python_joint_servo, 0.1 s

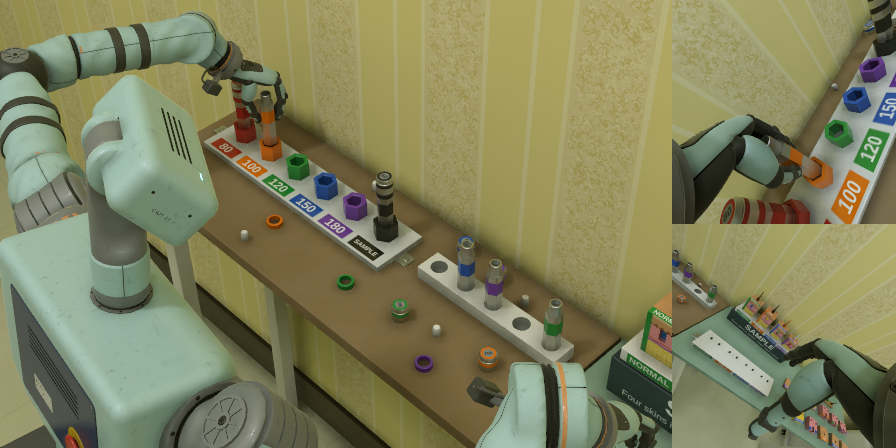R joints 129 134 -83 118 139 -106 47, 317 -470 329, 0 0 -100, 100 0 0, 81, tips 13 -10 103, 18 89 104, 3 90 105. L joints 32 96 -31 91 118 -50 5, 512 484 97, 2 -5 -100, -98 22 -3, 15, tips 12 -24 104, 20 -53 106, 5 -50 105. Torso joints 224. Base. Camera -212 -875 1237, 39 63 -67, 82 -57 -5
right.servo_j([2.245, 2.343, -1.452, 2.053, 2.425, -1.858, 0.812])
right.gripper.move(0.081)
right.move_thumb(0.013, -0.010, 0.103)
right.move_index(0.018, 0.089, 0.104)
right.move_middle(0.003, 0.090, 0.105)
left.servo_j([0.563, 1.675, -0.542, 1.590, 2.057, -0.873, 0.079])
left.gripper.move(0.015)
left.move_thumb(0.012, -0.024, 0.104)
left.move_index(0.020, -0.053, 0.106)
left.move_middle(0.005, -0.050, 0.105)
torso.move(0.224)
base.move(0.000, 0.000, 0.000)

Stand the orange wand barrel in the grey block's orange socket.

left.servo_j([0.550, 1.661, -0.548, 1.589, 2.034, -0.849, 0.073])
left.gripper.move(0.001)
left.move_thumb(0.014, -0.033, 0.102)
left.move_index(0.019, -0.045, 0.104)
left.move_middle(0.005, -0.049, 0.104)
